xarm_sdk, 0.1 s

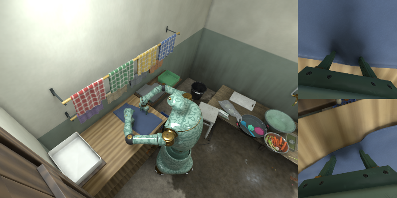R 498 -74 816, -1 0 -100, -97 25 1, 72. L 553 135 817, -1 -1 -100, -97 26 1, 72. Base. Camera 22 857 2275, 27 -59 -76, -89 -46 4
right.set_servo_cartesian([498.1, -74.3, 816.5, 179.6, -0.1, -104.7])
right.set_gripper_position(559)
left.set_servo_cartesian([553.4, 135.1, 817.2, 179.3, -0.6, -104.8])
left.set_gripper_position(555)
base.move(0.0, 0.0, 0.0)

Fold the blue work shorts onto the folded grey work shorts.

right.set_servo_cartesian([498.4, -75.3, 812.9, 179.5, -0.2, -104.7])
right.set_gripper_position(481)
left.set_servo_cartesian([553.0, 135.3, 814.6, 179.2, -0.6, -104.8])
left.set_gripper_position(478)
base.move(0.1, 0.1, 0.0)
